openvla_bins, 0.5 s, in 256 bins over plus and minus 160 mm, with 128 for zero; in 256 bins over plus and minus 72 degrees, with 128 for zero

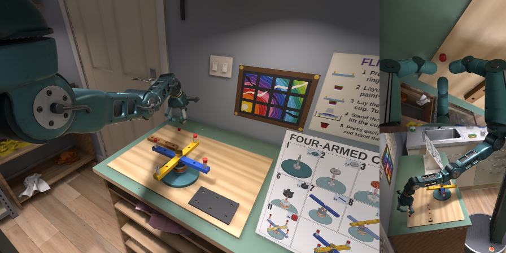R -55 -23 1018, 2 86 50, -48 45 -75, 22, tips 0 -19 136, 17 10 137, -17 10 137. Base. Camera 547, -1 -87 -50

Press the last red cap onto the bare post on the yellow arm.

128 136 133 128 128 128 38 128 128 128 128 128 128 128 128 128 128 128 128
